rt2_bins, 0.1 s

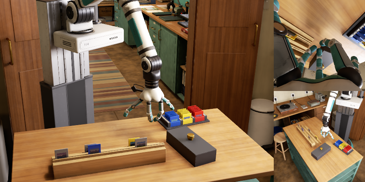R 623 -57 111, 4 0 -100, 72 69 3, 152, tips 0 -119 127, 14 -4 146, 69 95 129, -10 13 146, -15 -5 146. Base. Camera 1633 -1193 858, -65 66 -38, 72 70 0

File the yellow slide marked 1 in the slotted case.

0 129 106 127 128 130 126 10 128 128 128 128 128 128 128 128 128 128 128 128 128 128 128 128 128 128
